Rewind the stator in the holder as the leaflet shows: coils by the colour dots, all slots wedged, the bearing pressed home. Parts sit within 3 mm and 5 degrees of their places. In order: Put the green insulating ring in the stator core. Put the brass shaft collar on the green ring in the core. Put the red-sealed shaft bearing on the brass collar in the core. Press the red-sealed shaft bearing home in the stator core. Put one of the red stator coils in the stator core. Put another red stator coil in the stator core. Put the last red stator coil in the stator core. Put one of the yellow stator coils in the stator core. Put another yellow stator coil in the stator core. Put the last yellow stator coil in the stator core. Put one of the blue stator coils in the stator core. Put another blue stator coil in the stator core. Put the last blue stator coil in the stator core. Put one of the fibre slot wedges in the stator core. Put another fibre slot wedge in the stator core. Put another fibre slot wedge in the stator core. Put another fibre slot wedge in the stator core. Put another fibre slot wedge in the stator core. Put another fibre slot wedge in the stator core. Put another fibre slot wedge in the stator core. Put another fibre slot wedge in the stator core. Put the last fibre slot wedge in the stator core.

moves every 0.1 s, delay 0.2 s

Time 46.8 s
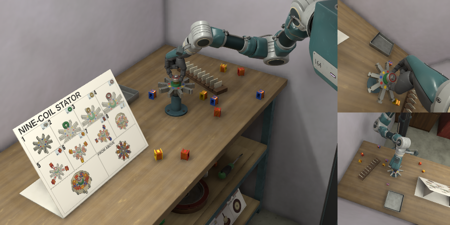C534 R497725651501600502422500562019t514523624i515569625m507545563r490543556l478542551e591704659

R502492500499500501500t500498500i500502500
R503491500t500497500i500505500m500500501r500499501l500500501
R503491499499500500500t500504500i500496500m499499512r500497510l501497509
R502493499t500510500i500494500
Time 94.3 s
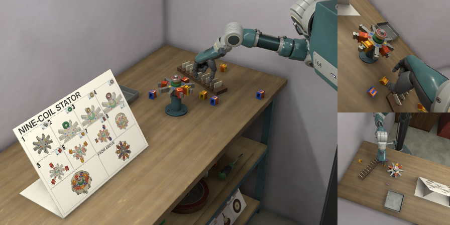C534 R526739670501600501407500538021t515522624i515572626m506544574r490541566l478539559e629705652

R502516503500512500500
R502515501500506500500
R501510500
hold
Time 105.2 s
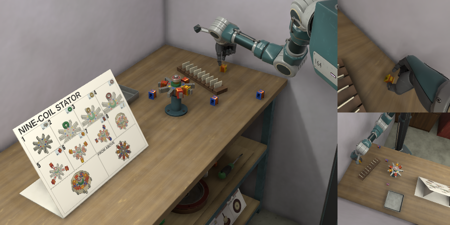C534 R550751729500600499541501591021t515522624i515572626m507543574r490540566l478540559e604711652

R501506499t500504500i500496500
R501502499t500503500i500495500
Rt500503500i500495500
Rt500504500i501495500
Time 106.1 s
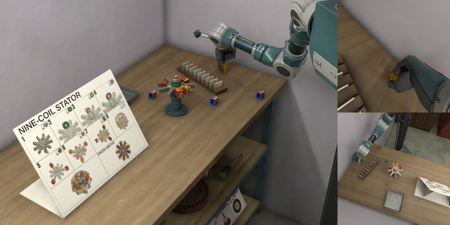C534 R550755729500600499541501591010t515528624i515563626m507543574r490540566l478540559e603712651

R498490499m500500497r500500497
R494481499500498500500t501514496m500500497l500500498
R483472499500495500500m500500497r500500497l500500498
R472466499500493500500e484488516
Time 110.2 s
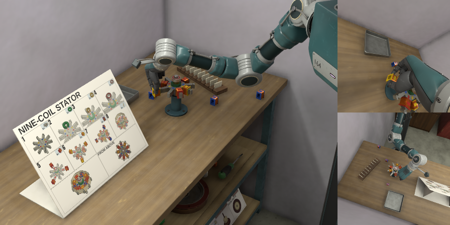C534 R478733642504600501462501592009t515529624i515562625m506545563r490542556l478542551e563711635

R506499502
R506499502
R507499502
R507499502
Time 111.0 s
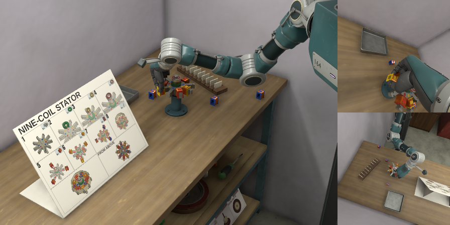C534 R482733644505600502462500592009t515529624i515562625m506545563r490542556l478542551e567712637

R506499501
R506499501
R505499501
R505499501
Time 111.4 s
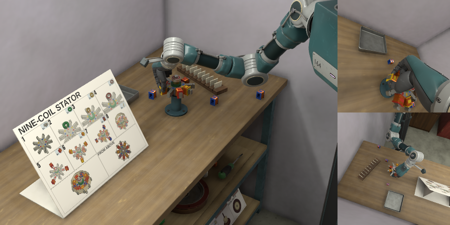C534 R484732644505600502462500592009t515529624i515562625m506545563r490542556l478542551e569713638

R504499501
Rt502514496r500501499
R502499500
hold
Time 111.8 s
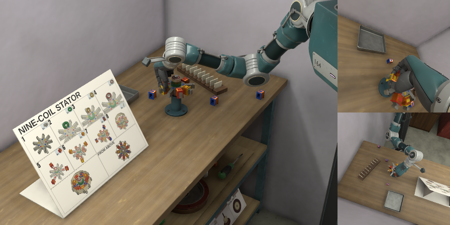C534 R486732645505600502462500592009t515529624i515562625m506545563r490542556l478542551e570713639

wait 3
R502499500
hold
hold
R503499500t501511497i502490497
R503498500t500504499i500497499
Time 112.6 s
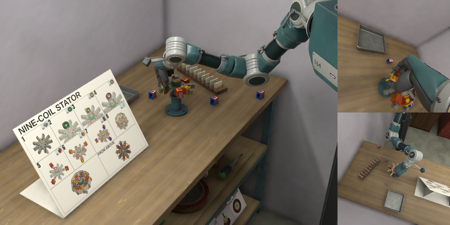C534 R486732645505600502461500592009t516529624i515562625m506545563r490543556l478542551e570713639

Rt500499500i500501500
R503497500t500499500
R503494500t500499500i500501500
R502491500
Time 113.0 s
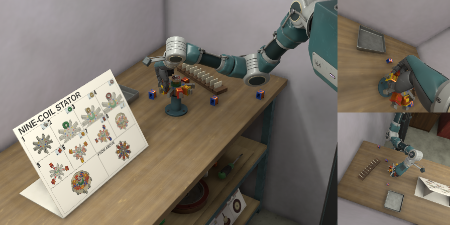C534 R486732645505600502461500592011t516527624i516563625m506545563r490543556l478542551e570713639

R501488500
R500486501t499498500i499503500
R498487506500497500500t499495500i499507500m500499503r500499502l500499501
R494491513500493500500m500499507r500498506l501498505
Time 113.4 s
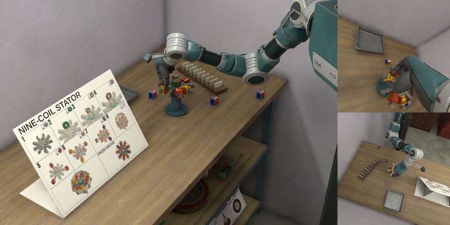C534 R487729646505600502462500592012t516527624i516564625m506545563r490543556l478542551e570713639

R490495523500489501500i500505500m500500505r500499504l500498504e503489519
R487498530499486501500m500500503r500498504l501498504
R485499534499484501500m500500502r500499505l501498503
R484502535499483501500m500500502l501499503
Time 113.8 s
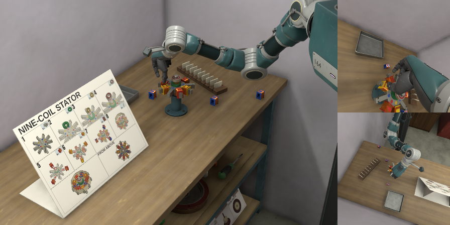C534 R483726653504600502451500587020t515522624i515572625m506544569r490541560l478540555e569710644

R484507534499483502500m500500502r500501503
R486514531499483502500m500500502l500500501
R491524522499483502500m500500502r500500501l500500501
R495532513500483502500m500500502
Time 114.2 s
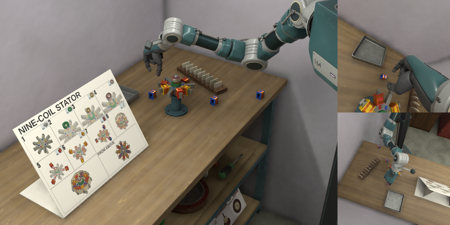C534 R476728667503600501432501573021t515522624i515572625m506543571r490540565l479538558e571705652

R499536505500484501500m500500502l500501501
R502534500499486501500m500500502
R502529498499490501500
R502522499500495501500
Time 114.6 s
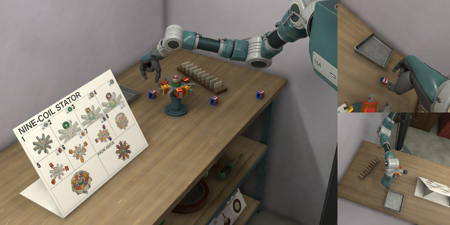C534 R473741673502600500416501555021t515522624i515572625m506543573r490540566l478539559e576704655

R501512499
hold
hold
hold
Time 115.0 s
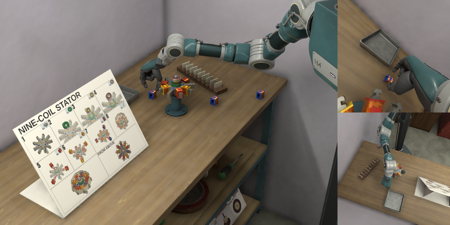C534 R474749673501600500413501549021t515522624i515572625m506543574r490540566l478539559e578705654

R502506499
R502514499t500502500i500498500
R502516499t500504500i500495500
R501511499t500504500
R501506499t500504500i500495500
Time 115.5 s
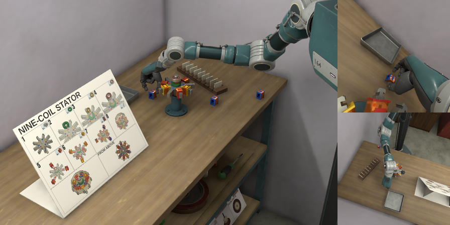C534 R474753672501600500413501549019t515523624i515571625m506543574r490540566l478539559e578706653

Rt500503500i500495500
Rt500503500i500495500
Rt500503500i500495500
Rt500504500i500497500
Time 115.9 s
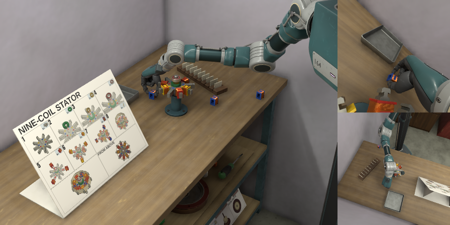C534 R474755672501600500413501549012t515527624i515565626m506543574r490540566l478539559e578707652

Rt500504499i501495498
Rt501509498i502490497m500500497r500501498l501500498
Rt501513496i502486495r500500497
R501497499m500500497r500500497l501500497
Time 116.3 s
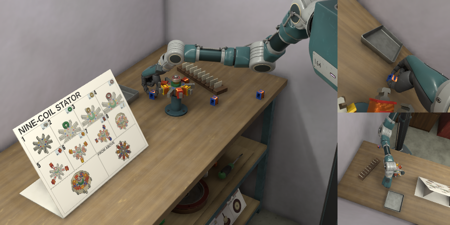C534 R474755672501600500413501549010t515528624i516563625m506543574r490540566l478539559e578707652

R500489498t501514496i502486496m500500497r500500497
R497479497m500500497r500500497l501500498
R490468492m500500497r500500497l500500498
R484460486
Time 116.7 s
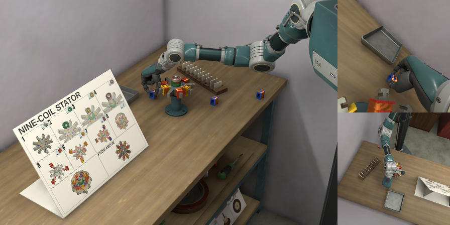C534 R474753672501600500413501549009t515529624i516562625m506543570r490540562l479539556e578707653

R483457477501499499500m500500497r500501497l500500498
R486461468e478491498
R495471458m500500497r500501498l500501498
R504481451501499500500
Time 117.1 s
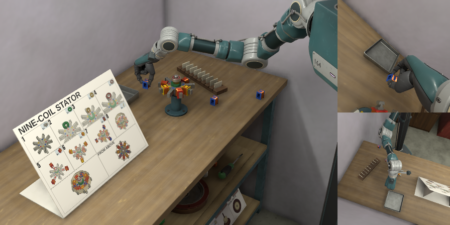C534 R467737665502600501412501548009t515529624i516562625m506543566r490541559l479539554e571704653

R512491446m500501498r499501498
R516496446l500501499
R520499448500499499500
R525500452m500501499r500502499l500501499
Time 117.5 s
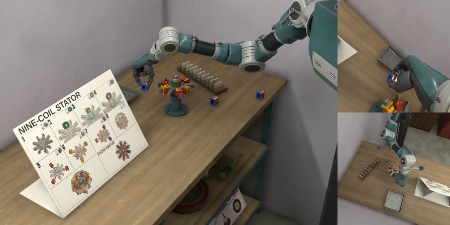C534 R468730645501600502412500548009t515529624i516562625m506544564r490541557l478540552e568705649

R534500465501499499500
R540501480
R534502496
R522504505
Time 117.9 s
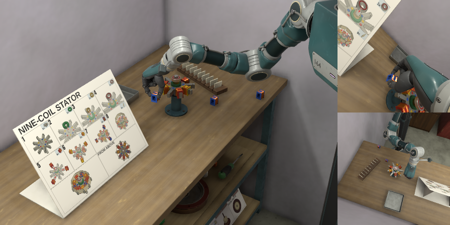C534 R480731628502600503412501547010t515529624i516562625m506545563r490543556l478542551e572711644

R510503506
hold
hold
hold
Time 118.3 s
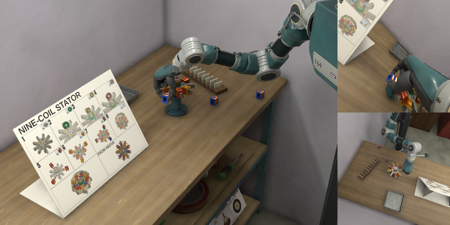C534 R487732629502600503412501547010t515529624i516562625m506545562r490543556l478542551e581713646

hold
R502500501501501500500
R503500502502501501500
R503500503502501501500
R503499503t502514496i501487496
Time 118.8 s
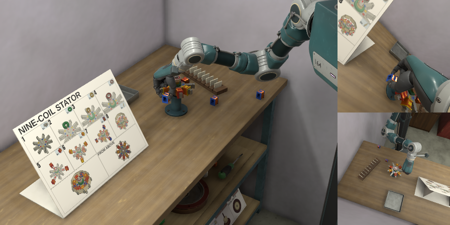C534 R487732629503600503412501547010t515529624i516562625m506545562r490543556l478542551e580712646

R503499504
R503499504
R504499504
R504499505
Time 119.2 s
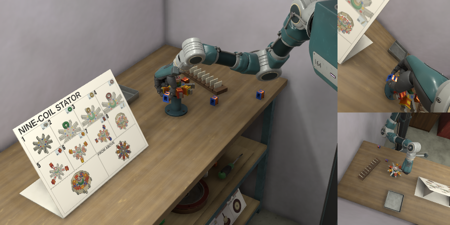C534 R488732631502600505412499548010t516529624i515562625m506545562r490543556l478542551e582712647

R504499505
R504499505e503496507
R503499504
R503499504
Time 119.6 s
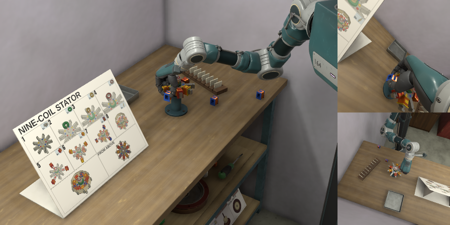C534 R489732633502600505412499548010t516529624i515563625m506545562r490543556l478542551e583712648

R504499504
R504499505
R504499505
R504499504
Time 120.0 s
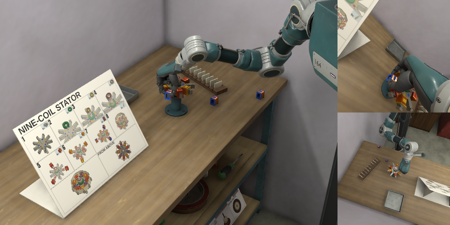C534 R490732635502600505412499548010t516529624i515563625m506545562r490543556l478542551e585711650

R503499504
R503499504
R503499503
R503499503
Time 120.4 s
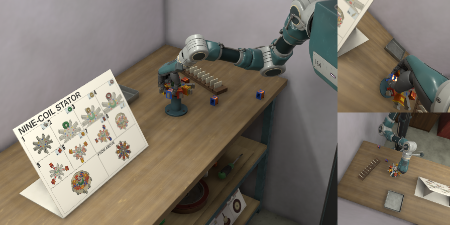C534 R491732637502600505412499548010t516529624i515563625m506545562r490543556l478542551e586711651

hold
R502499501
R502499501
hold
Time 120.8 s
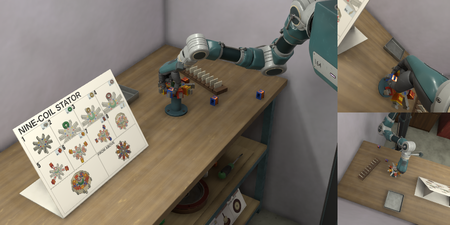C534 R492732639502600505412499548010t516529624i515563625m506545562r490543556l478542551e587710651

hold
Rt500507498i501493498
R502498501t499500500i500499500
Rt500499500i500501500
R502497501t500499500i500502500
R502495500t500499500i500502500
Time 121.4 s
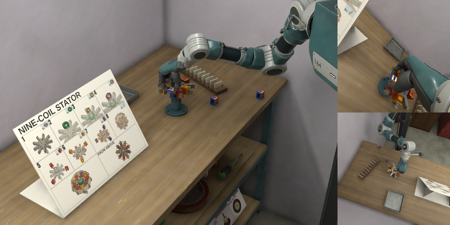C534 R492732639502600505412499548011t516528624i515563626m506545562r490543556l478542551e588710652

R501492499
R501488499
R502484501t499497500i499503500
R504481507499500501500t499494500i499507500m500499505r500498504l501498504
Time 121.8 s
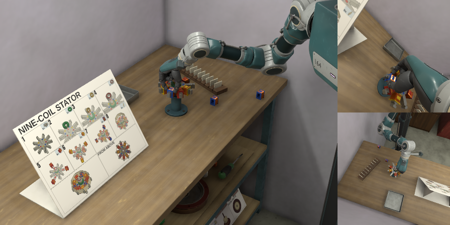C534 R492730639502600505412499548013t517527624i515565626m506545562r490543556l478542551e587710652

R507478515497501501500t499496500i500506500m500499504r500499503l500499503
R511474527495503502500m500499507r500498507l501498506
R516471535495503503500m500500506r500499504
R524476539494504503500m500500506r500500504l501499504
